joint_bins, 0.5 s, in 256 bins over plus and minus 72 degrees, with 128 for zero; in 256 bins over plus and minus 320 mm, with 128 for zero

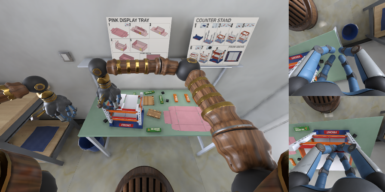R joints 1 92 -86 100 93 -94 58, 506 203 258, 0 -2 -100, 75 66 -2, 6, tips 0 -13 178, 12 0 178, -1 12 178, -12 0 178. L joints 93 98 -98 124 92 -79 -34, 474 521 187, 0 0 -100, -42 91 0, 22, tips 0 21 179, 21 0 178, 0 -20 179, -21 0 179. Torso joints 316. Base. Head 0 46. Camera 117 5 762, 69 0 -72, 0 -100 0

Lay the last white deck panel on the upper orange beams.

128 126 127 128 126 129 128 0 128 126 129 130 127 129 128 130 129 126 129 130 128 128 128 128 128 128 128 28 128 128 128 128 128 128 128 128 128 128 128 128 128 128 128 128 128 128
